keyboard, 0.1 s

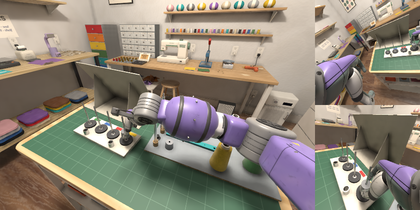R -129 366 372, -39 92 -6, -15 0 99, 14, tips 16 27 124, 15 67 125, 7 45 62, -10 43 56. L -465 117 109, 0 100 0, 20 0 -98, 40, tips 15 -9 116, 15 -84 116, 7 -43 74, -10 -40 66. Base. Camera 434, 0 54 84, 100 0 0

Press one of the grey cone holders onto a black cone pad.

R> f5 x14 L> x1
